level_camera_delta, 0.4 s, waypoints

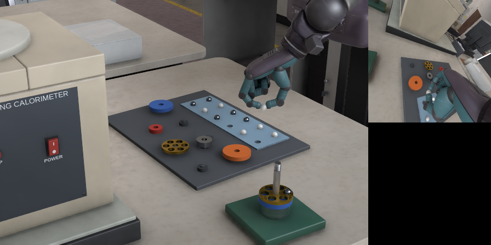R 160 518 1157, 0 100 0, -100 0 10, 3, tips 17 34 106, 18 58 108, 7 45 63, -10 42 56, -22 42 51. Base. Camera 631, 0 43 90, 100 1 0

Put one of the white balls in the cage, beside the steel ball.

R508473337499501501497t501505497i501494496m500500500r499500501l501499501 B500500500
